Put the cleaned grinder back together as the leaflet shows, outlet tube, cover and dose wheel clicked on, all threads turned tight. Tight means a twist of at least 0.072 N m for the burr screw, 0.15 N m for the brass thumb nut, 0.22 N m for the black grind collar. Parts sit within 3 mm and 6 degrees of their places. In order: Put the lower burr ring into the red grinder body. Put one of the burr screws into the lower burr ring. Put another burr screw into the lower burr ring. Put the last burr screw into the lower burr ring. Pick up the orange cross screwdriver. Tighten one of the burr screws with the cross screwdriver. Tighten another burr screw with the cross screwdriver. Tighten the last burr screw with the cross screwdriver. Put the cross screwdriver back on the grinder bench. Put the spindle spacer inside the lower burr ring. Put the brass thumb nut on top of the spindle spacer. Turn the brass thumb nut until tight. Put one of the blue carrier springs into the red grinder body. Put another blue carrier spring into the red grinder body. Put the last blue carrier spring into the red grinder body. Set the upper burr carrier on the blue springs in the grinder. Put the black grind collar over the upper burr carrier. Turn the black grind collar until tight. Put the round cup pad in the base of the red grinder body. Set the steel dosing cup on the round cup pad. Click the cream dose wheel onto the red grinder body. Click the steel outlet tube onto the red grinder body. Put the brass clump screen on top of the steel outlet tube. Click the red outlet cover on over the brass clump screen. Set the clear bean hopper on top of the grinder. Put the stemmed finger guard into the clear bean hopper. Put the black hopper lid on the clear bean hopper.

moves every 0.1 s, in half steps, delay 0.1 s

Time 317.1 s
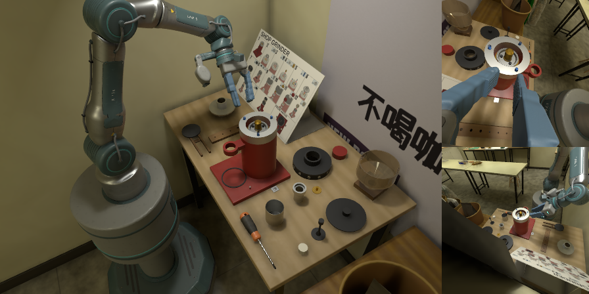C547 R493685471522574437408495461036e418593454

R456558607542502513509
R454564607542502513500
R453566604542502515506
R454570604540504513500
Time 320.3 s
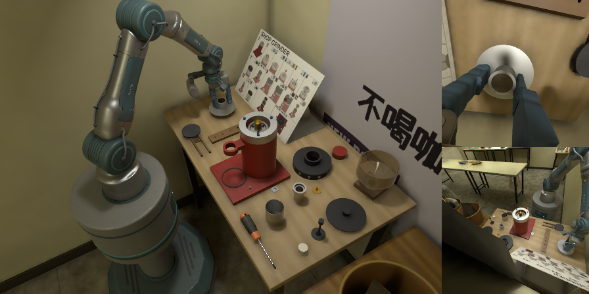C547 R469739535500600500405500467047e429608479

hold
hold
hold
hold
R500482494502500501490
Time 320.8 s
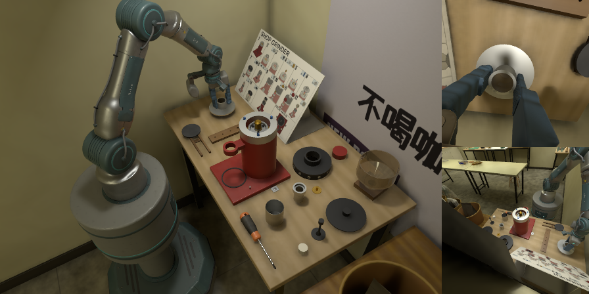C547 R469739535500600500405500467043e429608479

R504466489502502501500
R513440468500506500500
R522418446501512498500
R533402424501520498500
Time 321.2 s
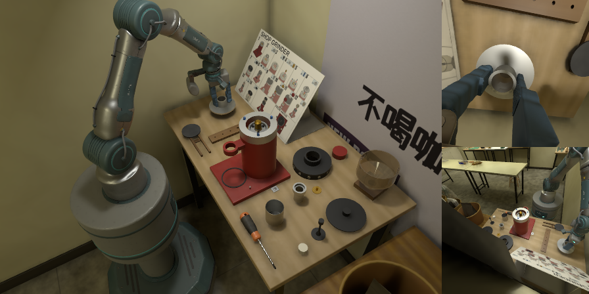C547 R470734533499600500405499469043e428606476

R536394413500526500500
R539394409498532500500
R538394410498534500500
R539398409498536500500
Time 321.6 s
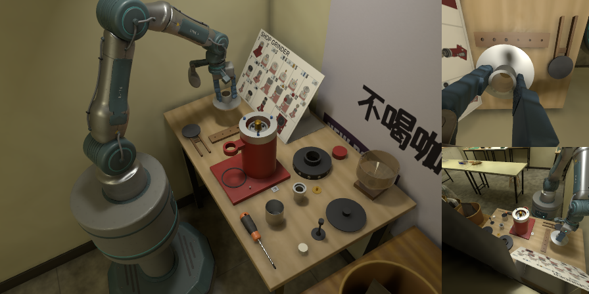C547 R477714517499600501401500485043e422596460

R539400407500536500500
R540402405500538498500
R541404402498538498500
R543408399498538498500
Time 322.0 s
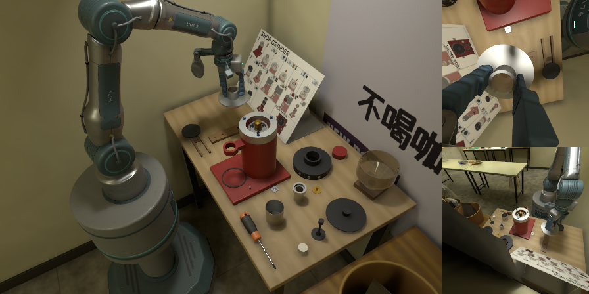C547 R485693497500600501401499514043e414590444

R544412396498536500500
R547420391500536498500
R548430388497534499500
R548450385497530499500
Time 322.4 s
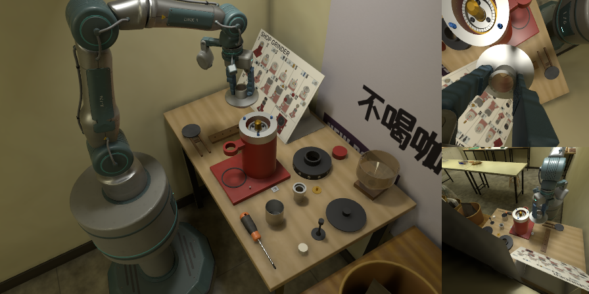C547 R495677476500600501408499538043e411588436

R547470391497524499500
R537496411499518498500
R526512437497512499500
R513516464
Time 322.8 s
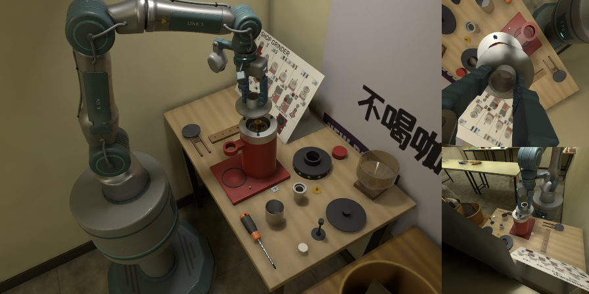C547 R502673458499600501414499551043e413588433

R507508481
R500502493499502498500
R499496498
hold
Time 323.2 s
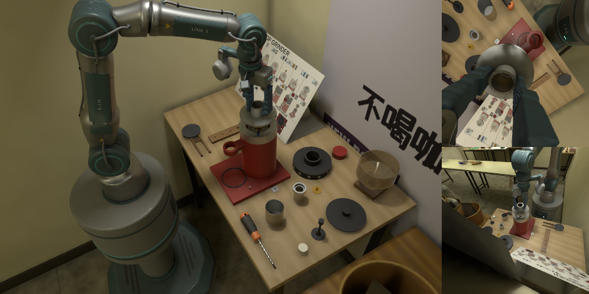C547 R505675453499600500416499554043e415589433

hold
hold
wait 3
R497506499
R497514499499500498500
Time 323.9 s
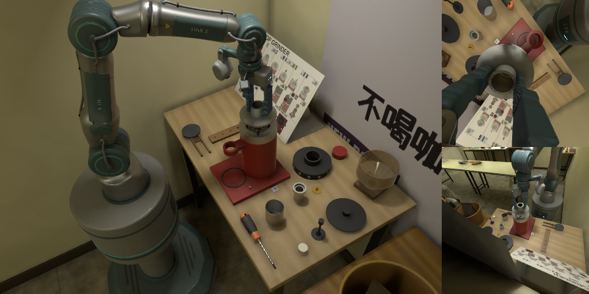C547 R505675453500600500416500554043e415589433

R496520501
R497516502
R498512501
R497506499
